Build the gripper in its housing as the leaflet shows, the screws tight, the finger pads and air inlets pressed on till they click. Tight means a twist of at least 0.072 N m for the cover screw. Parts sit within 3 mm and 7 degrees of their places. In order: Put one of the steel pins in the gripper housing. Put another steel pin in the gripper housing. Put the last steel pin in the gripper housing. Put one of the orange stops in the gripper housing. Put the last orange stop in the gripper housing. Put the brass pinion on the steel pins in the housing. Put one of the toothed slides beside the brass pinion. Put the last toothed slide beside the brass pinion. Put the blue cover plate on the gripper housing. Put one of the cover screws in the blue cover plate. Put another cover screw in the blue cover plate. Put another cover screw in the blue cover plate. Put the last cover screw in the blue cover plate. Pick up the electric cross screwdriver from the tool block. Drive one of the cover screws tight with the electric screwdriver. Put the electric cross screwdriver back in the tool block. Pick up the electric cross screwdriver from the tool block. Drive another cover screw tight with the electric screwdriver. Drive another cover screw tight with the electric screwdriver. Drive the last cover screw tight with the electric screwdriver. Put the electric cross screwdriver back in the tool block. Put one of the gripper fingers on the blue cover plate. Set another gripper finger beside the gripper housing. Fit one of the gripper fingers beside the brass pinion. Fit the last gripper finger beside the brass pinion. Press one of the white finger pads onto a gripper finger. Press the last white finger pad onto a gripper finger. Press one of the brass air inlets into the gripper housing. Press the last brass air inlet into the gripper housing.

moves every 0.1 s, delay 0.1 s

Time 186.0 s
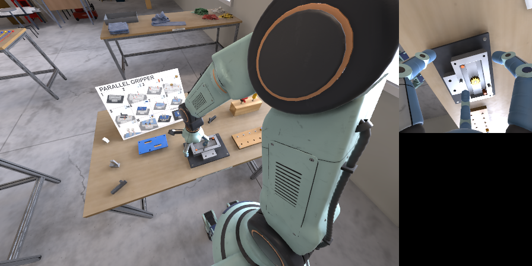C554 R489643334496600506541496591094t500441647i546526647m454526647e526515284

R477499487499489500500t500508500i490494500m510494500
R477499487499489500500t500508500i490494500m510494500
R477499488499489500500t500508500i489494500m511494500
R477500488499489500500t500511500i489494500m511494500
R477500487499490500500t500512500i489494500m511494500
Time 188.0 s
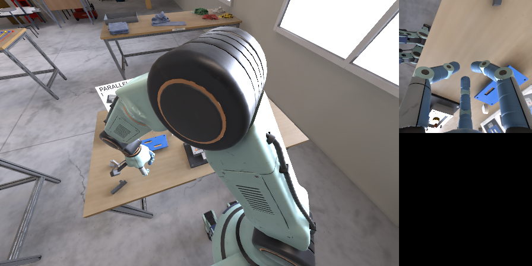C554 R437643306498600501459499591023t500480646i517509647m483510647e500526281

R477502487500489500500
R477502487500489500500
R478503487500490500500
R477503488500489500500
R477503488500489499500
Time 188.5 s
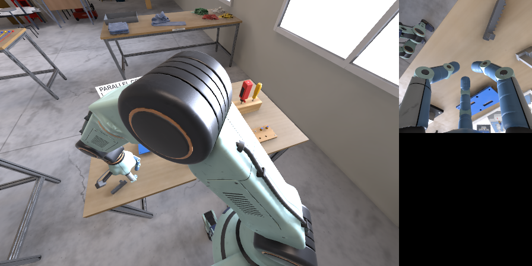C554 R424644300499600500441499581024t500480646i517510647m483510647e491531279

R477504488500490499500
R477505487500490500500
R479506489500490500500
R486508492500493500500
R493510496500497501500
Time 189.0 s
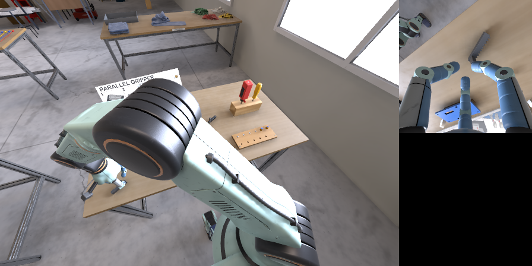C554 R413646294501600500427500569024t500480646i517510647m483510647e484537277

R498506499500499501500
hold
hold
R501503503
R501506506
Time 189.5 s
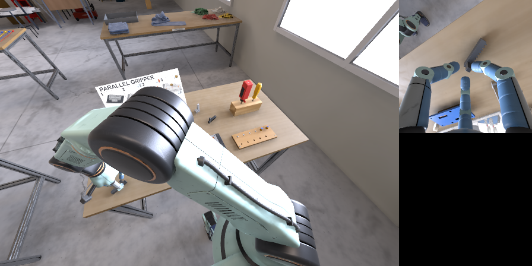C554 R411649293500600500425500566024t500480646i517510647m483510647e482539277

R500511504
R500514501
R500514500
R500511500
R500506500
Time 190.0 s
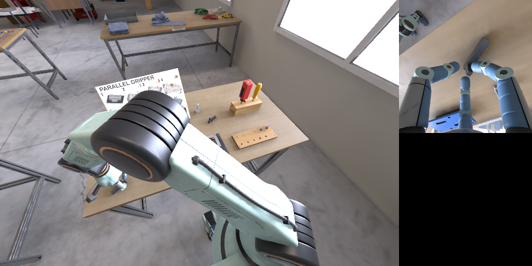C554 R411655294500600500425500566024t500480646i517510647m483510647e480542278

hold
hold
hold
Ri483490494m516491494
hold
hold
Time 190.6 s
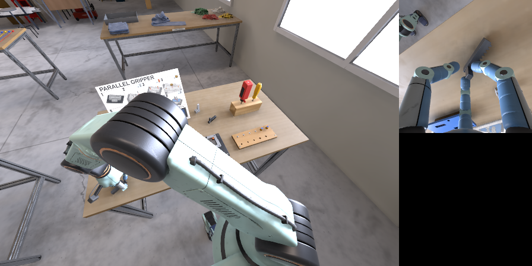C554 R411657294500600500425500566020t500480646i515509646m485508646e479542278

Ri482492492m516493493
Ri481494491m519495491
hold
Ri482497491
Rm519498491
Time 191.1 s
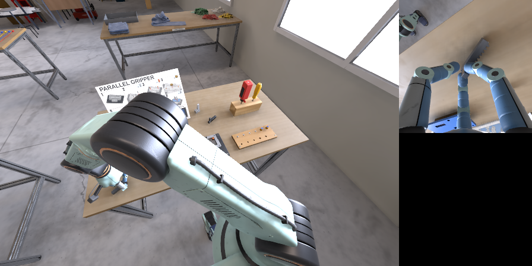C554 R411656294500600500425500566011t500480646i510501646m489500646e479542278

hold
hold
R500495500
R501490501500499500500
R505485504500495500500
R512482507499489500500
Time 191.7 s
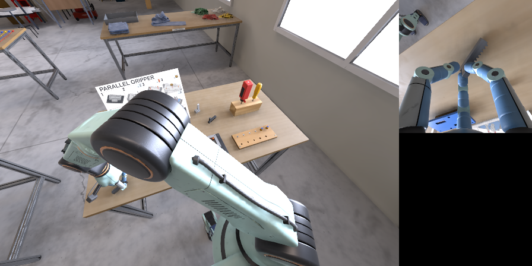C554 R413653295500600500423500564011t500480646i510501646m490500646e482540278

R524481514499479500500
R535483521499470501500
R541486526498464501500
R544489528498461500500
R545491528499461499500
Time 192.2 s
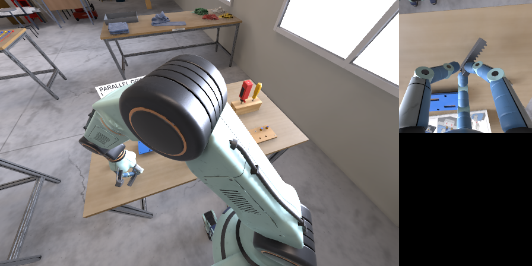C554 R429645305499600497402499519011t500480646i511501647m490500646e492531281

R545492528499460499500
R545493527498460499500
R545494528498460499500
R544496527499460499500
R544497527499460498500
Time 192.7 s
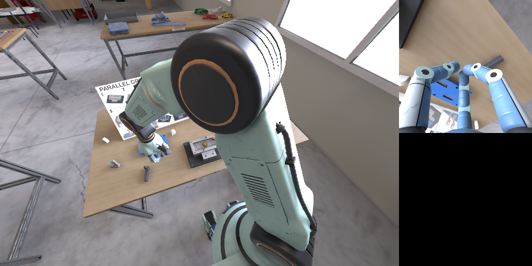C554 R457641321503600494420499440004t500480646i506500645m495500644e510522286

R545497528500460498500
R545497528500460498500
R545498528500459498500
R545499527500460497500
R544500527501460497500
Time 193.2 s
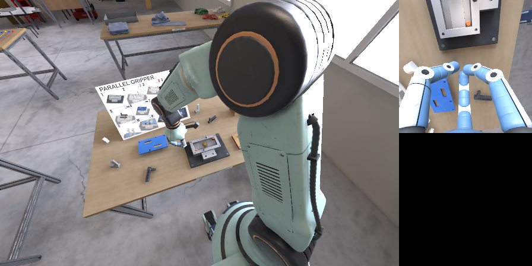C554 R482639336509600498484499401004t500480646i506500645m495500644e520519289

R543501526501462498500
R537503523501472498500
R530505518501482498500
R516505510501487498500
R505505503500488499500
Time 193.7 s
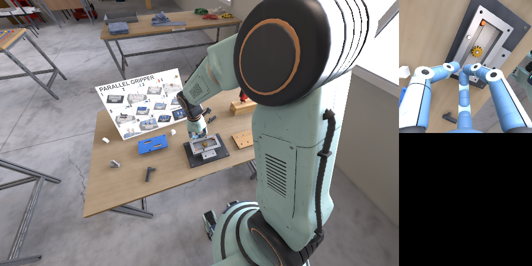C554 R499641346511599503529499404004t500480646i506500645m495500644e525519291

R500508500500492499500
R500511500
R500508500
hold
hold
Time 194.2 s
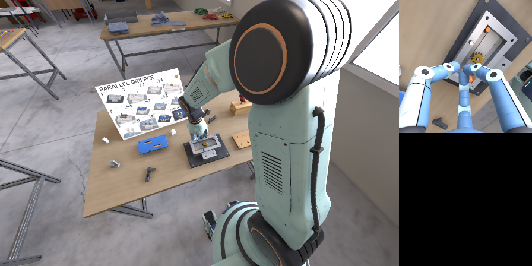C554 R500645346512599504538499408004t500480646i506500645m495500644e525520293

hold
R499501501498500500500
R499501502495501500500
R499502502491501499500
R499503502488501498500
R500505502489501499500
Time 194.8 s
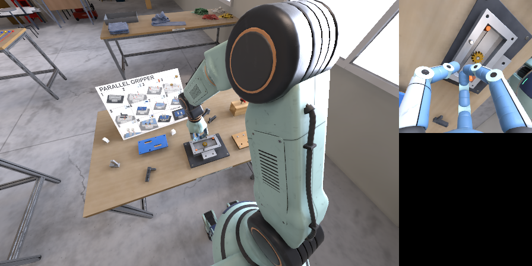C554 R500645347513599494537489408004t500480646i506500645m495500644e523524298

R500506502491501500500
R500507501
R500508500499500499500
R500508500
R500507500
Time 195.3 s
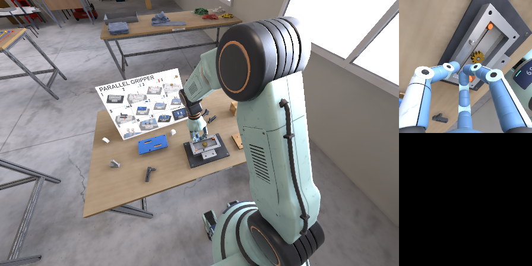C554 R500649347514598483536479409004t500480646i506500645m495500644e521528303

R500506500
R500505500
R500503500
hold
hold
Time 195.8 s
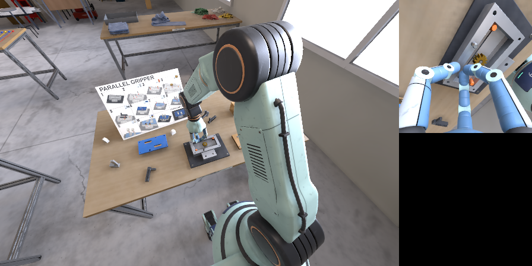C554 R500651347514598484536479409004t500481646i506500645m495500644e520529304

Rt500497501i513510502m486511503
Ri514510502m485511503
Rt500496501
hold
Rt500495502
R500502500i501501500m500501500
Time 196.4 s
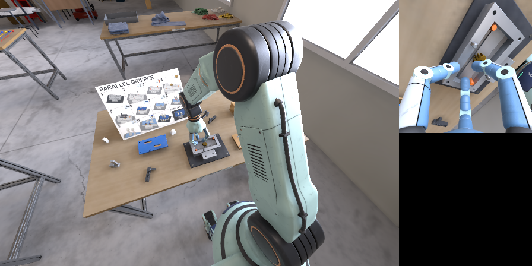C554 R500651347514598483536479409026t500480646i519510647m481510647e520529304

R500499500t500495502i499501500
R500493500
R500488500500501500500
R500486500500504500500t500501500
R500487500500507499500t500502499
R500488500501509498500
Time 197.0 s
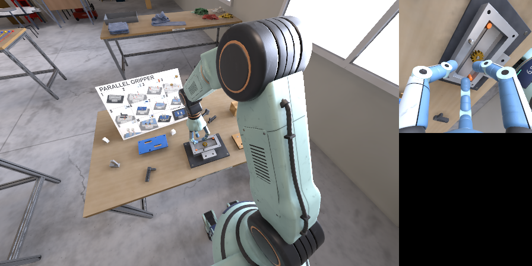C554 R500647347514598483533479408029t500476647i518511646m481511647e522527302

R500490500502511498500t500502499
R500493500502512498500t500501500
R500496500501511498500
R500498500501508498500
R500499500501505499500
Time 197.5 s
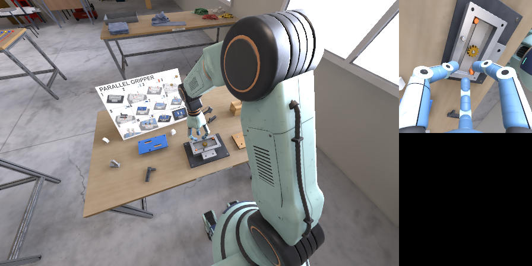C554 R500642347514598483512481402027t500478647i518511646m481511647e523525300

hold
hold
hold
B499503500
B496509500
B494515500
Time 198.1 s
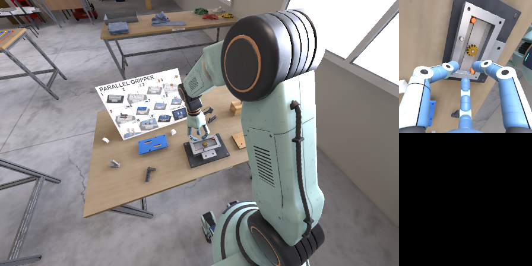C554 R500642347514598483509482402027t500478647i518511646m481511647e523524299

B492521501
B490526501
R499500500 B488530500
B487533500
B487534501
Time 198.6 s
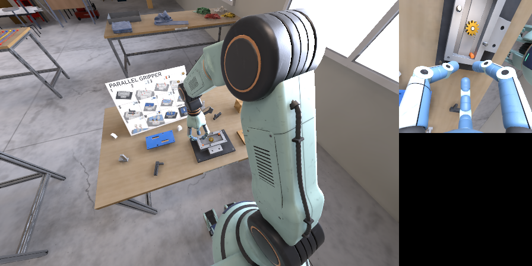C554 R500642347514598483509482402027t500478647i518511646m481511647e521524298

B486534501
B487533501
B488531501
B489528500
B490524500
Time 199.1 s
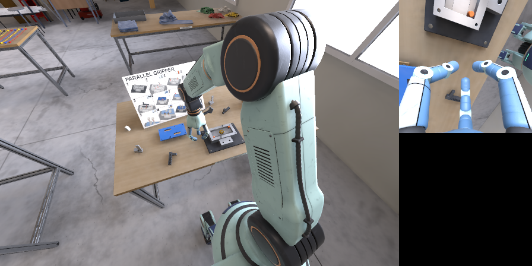C554 R500642347514598483509482402027t500478647i518511646m481511647e523524300

B492518500
B495512501
B498507500
hold
hold
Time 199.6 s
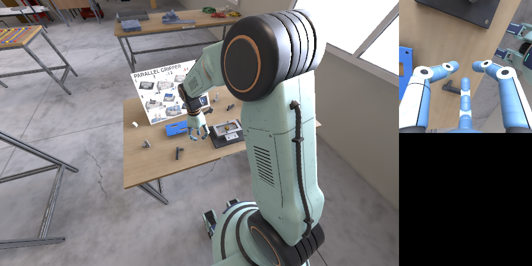C554 R500642347514598484509482402027t500478647i518511646m481511647e523524300

hold
hold
hold
hold
hold
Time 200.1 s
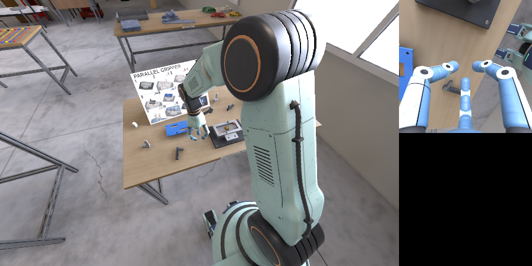C554 R500642347514598483509482402027t500478647i518511646m481511647e523524300

Rt500510500i511506500m490506500
Rt500529489i519510502m482511502
Rt500535477i519510501m481511501
Rt500535468i520511500m481511500
Rt500525469i516509498m484509498
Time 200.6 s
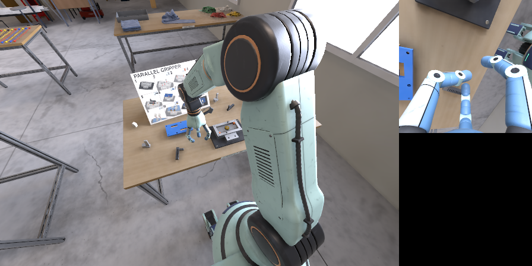C554 R500642347514598483509482402044t500509632i535520648m465521648e523524300

Ri511507499m489506499
Rt500506486
hold
Rt500500495i501500500
Rt500499497
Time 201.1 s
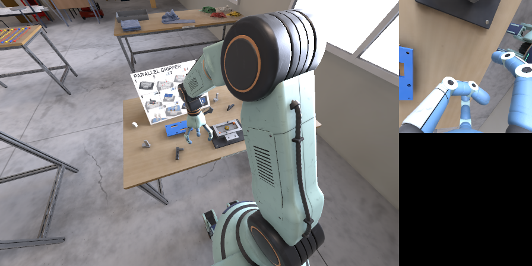C554 R500642347514598483509482402077t500528603i548528647m452528647e523524300

hold
Rt500500499
hold
R499500498500503500500
R498499496499507501500t500500501
R496500492498513501500
R494502489497518501500
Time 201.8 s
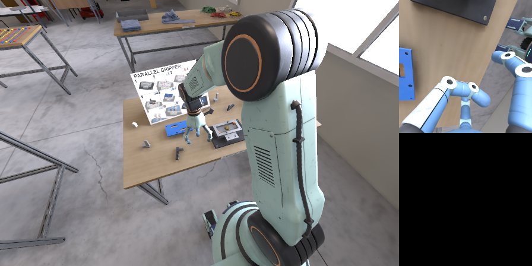C554 R499642345511598481498481402077t500528601i548528647m452528647e523524299

R492503487497522501500t500500501
R491503486496525501500
R491503486495526500500
R491503487495526500500
R491503488495525500500
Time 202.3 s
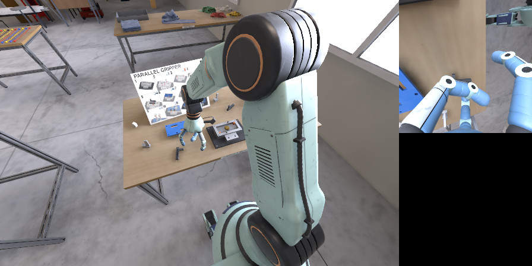C554 R493644337499596471455474415077t500528602i549528647m452528647e524524299

R491502488494526499500
R491502489494526499500
R491502489494525499500
R491501490493525498500
R490501491493525498500
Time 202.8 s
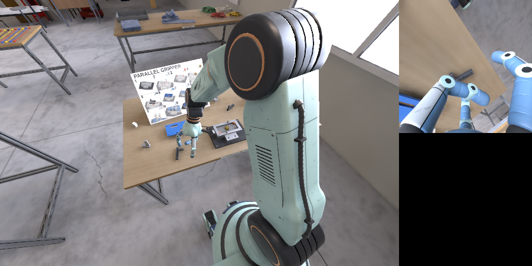C554 R488645331486592464420468450077t500528602i549528647m452528647e524524300

R491501491492525498500
R491500492492524498500
R491500493492524498500
R492500494492524497500
R492500494491523497500
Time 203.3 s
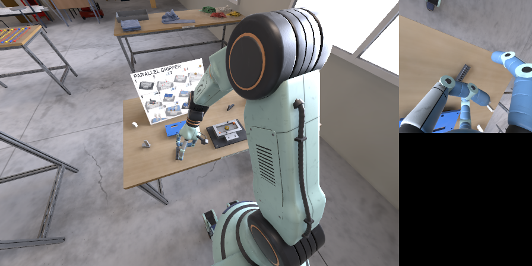C554 R483645327474588461406468492077t500528602i549528647m452528647e525524300

R492500495491522497500
R492501496491522497500
R492500496491522497500
R493500496491521497500
R493499497491520497500
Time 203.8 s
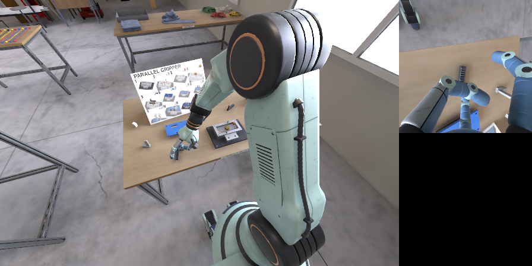C554 R477645324461583460411478541077t500528602i549528647m452528647e525524301

R494499498491519498500
R494500498491518498500
R494500499491518497500
R495500499491518497500
R495500499492517498500
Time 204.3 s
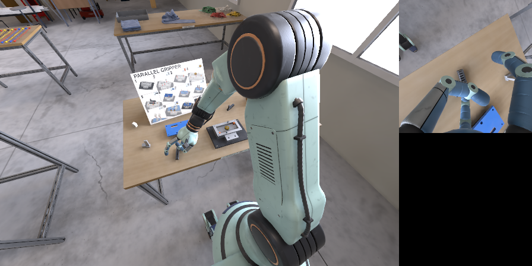C554 R474644323452579462429491570077t500528602i549528647m452528647e526525301

R496499500492516498500
R496499501491516497500
R496500500491515497500
R496501500492515498500
R496500501492515498500
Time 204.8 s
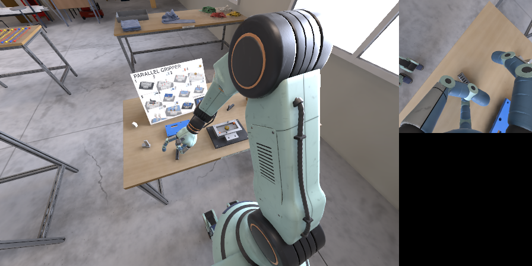C554 R471644323445576465453507588077t500528602i549528647m452528647e526525301

R496500501491515498500
R497500501491515498500
R497500501491514498500
R497500501491514498500
R497500501491515498500
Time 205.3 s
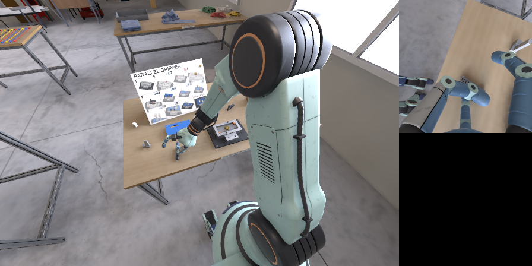C554 R469644324438572469483526595077t500528602i549528647m452528647e526525302

R497500502491515498500
R498500503490515498500
R498501503490516498500
R498501502490516498500
R498501502489516498500
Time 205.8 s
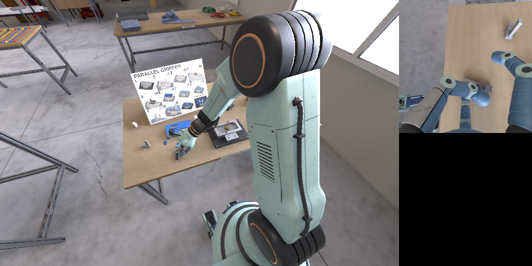C554 R467644325432569475512544589077t500528602i549528647m452528647e527525302

R499501504488516498500
R499501504488517498500
R499501504488518498500
R499501503489517498500
R499501502493510499500
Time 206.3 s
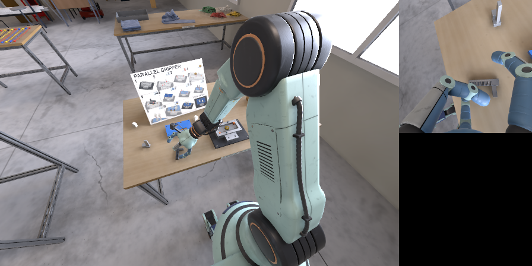C554 R467645327428567481538560570077t500528602i549528647m452528647e527525303

R500500501
hold
R500500500
R500500500499501500500
R500501502494508500500
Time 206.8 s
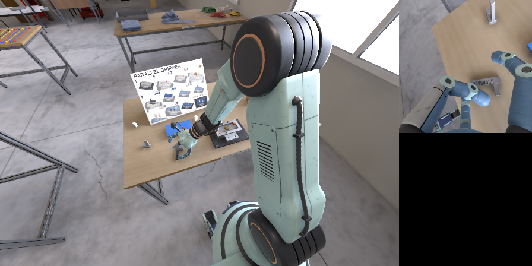C554 R466645328428567483542563565077t500528602i549528647m452528647e527525303

R500502504489516499500
R500503505486519499500
R501503505486519499500
R502503506485520499500
R502503505485520499500
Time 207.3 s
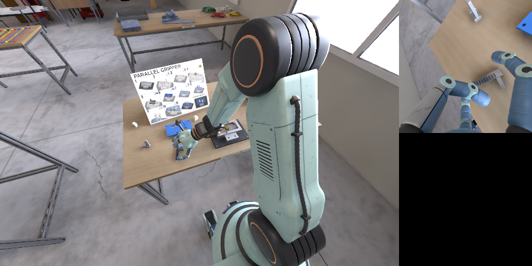C554 R467646331424565491559573534077t500528602i549528647m452528647e527526304

R502504504487517499500
R502504504490514500500
R501505503494509500500
R500507502497505500500
hold
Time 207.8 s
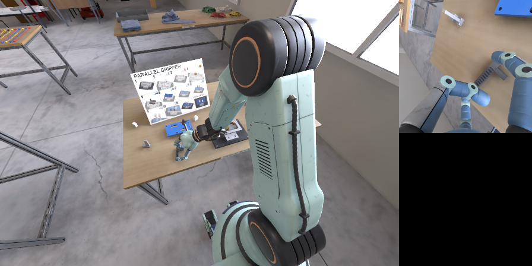C554 R467648333423564498564577503077t500528602i549528647m452528647e527527305

hold
hold
hold
R501506500499499500500
R502511500
R501513501
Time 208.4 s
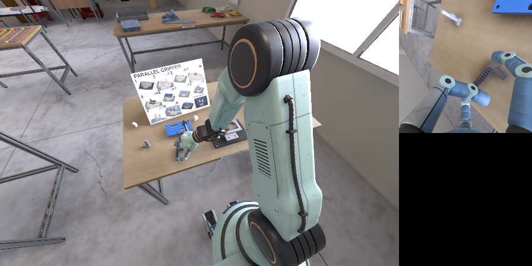C554 R468651333423564497564577502077t500528602i549528647m452528647e526530308

R500514500500500499500
R500512500
R500508500
hold
hold
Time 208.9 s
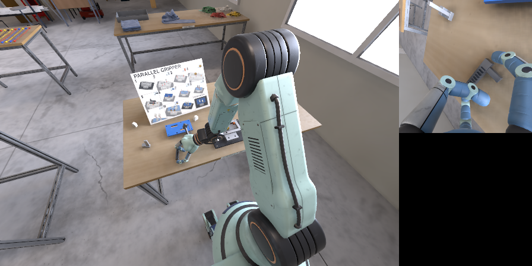C554 R468657333424565497565576502077t500528602i549527647m452528647e525533311

Ri500502500m500501499
Ri500503500
Ri500502500m509496499
Ri489495500m512493500
Ri486493499
Rm509494500
Rm510495500
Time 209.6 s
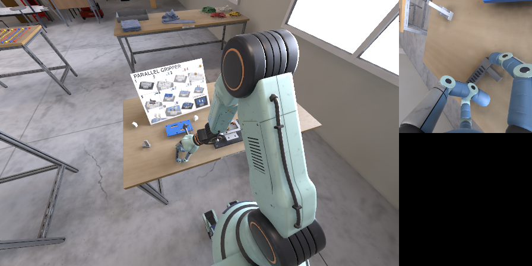C554 R468657333424565497565576502066t500528602i543524647m459522646e525533311

Ri493498500m511497500
Ri494500500m508500500
Ri496502500m504504500
hold
Ri497503500m503504500
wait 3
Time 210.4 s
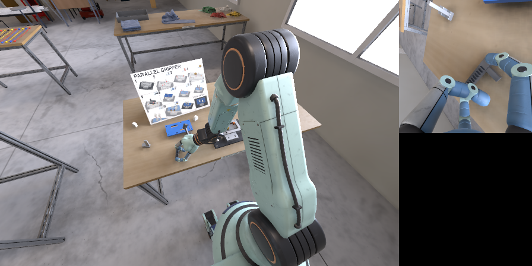C554 R468656333424565497565576502061t500528602i541521646m462518647e525533311

R500499500
R500497500
hold
Rm505499500
Rm506497500
Rm508496499
Ri492497500m505498499
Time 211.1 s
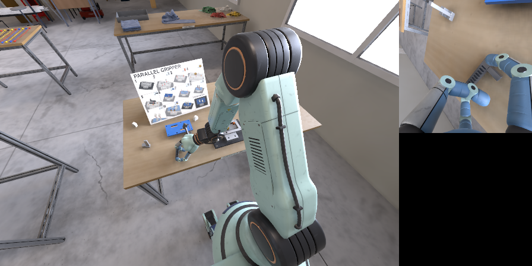C554 R468656333424565497565576502061t500528602i540522646m464520647e525532311

Ri490496500m508498498
Rm509499497
Rm512499497
Rm514500497
Rm517500497
